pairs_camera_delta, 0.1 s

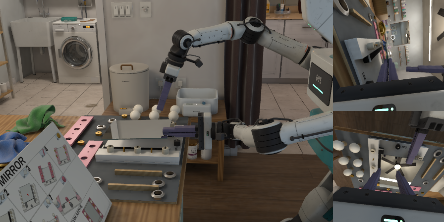R -19 -26 1441, -30 88 36, -10 35 -93, 56. L -1 76 1385, -99 2 11, -5 -95 -32, 4. Base. Camera 651, -2 -94 -35

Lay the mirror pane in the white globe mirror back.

R: position x=+0 y=+0 z=+0 | L: position x=+1 y=+5 z=+23 rotation rx=+0.0 ry=+0.1 rz=+1.1 grip=-4
